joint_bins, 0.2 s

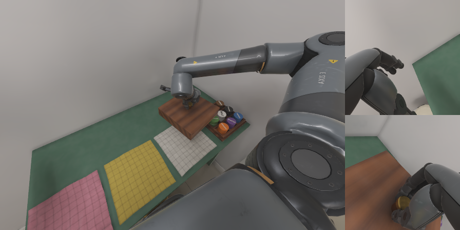R joints 89 87 -90 122 -119 93 -66, 477 -304 961, 2 -8 -100, 50 -86 8, 15, tips 17 28 123, 25 60 125, 6 59 124, -14 43 56. L joints -11 57 35 138 57 -99 34, 420 437 1059, 0 -1 -100, -96 -26 0, 96, tips 17 13 122, 29 -106 123, 6 -107 125, -18 -107 121. Torso joints 628. Base. Head -26 49. Camera 121 -34 1380, 59 -29 -75, -44 -90 0

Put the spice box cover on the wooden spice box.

125 143 127 132 126 124 124 0 128 128 128 128 128 128 128 128 128 128 128 128 128 128 128 128 128 128 128 255 128 128 128 128 128 128 128 128 128 128 128 128 128 128 128 128 128 128
